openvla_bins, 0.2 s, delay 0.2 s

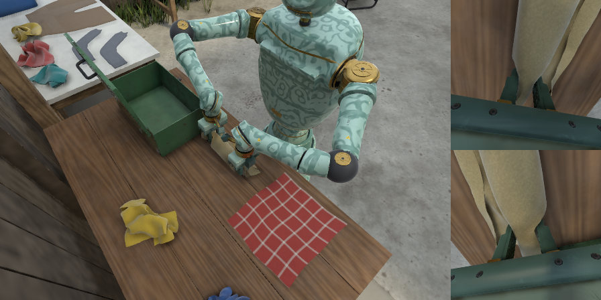R -47 -54 1065, 2 59 81, -80 50 -34, 32. L 69 75 969, 3 59 80, 79 -50 34, 22. Base. Camera 863, -2 -59 -81

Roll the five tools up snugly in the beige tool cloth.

127 126 124 128 128 128 55 128 126 124 128 128 128 31 128 128 128
